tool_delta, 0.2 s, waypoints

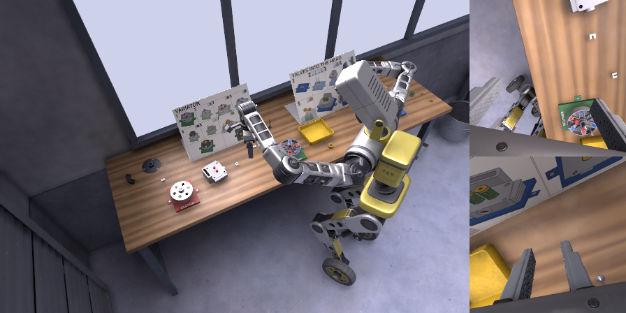R 485 1246 1392, 0 100 -1, 98 0 22, 33. L -32 1086 961, 0 100 0, -1 0 100, 110. Base. Camera 1371, -7 77 64, 100 9 0

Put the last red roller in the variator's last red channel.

R527556500500500495500 L500500500 B500500500
